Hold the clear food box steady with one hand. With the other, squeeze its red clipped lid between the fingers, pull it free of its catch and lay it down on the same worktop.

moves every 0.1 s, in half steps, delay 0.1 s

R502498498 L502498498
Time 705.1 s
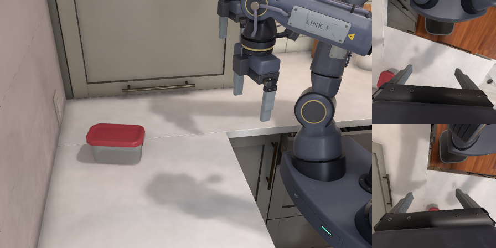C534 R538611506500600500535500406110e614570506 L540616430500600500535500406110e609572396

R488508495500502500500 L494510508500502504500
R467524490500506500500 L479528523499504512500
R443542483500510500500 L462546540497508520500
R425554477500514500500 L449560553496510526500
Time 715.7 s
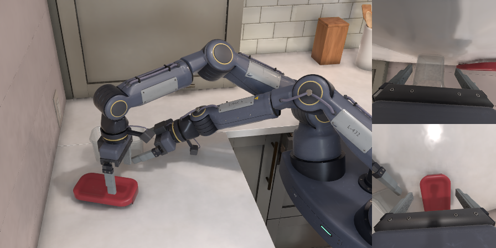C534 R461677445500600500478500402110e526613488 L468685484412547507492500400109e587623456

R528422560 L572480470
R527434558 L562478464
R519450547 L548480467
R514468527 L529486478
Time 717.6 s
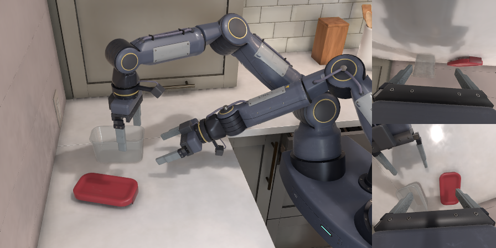C534 R468657460500600500478500402110e535600499 L486680477412547507492500400109e606615465

hold
hold
hold
hold
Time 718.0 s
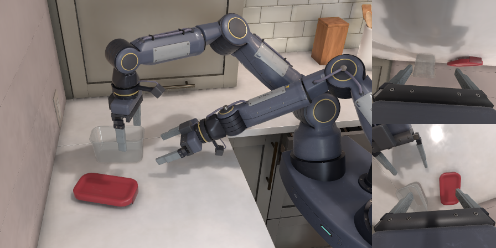C534 R468657460500600500478500402110e535600499 L486680477412547507492500400109e606615465

done
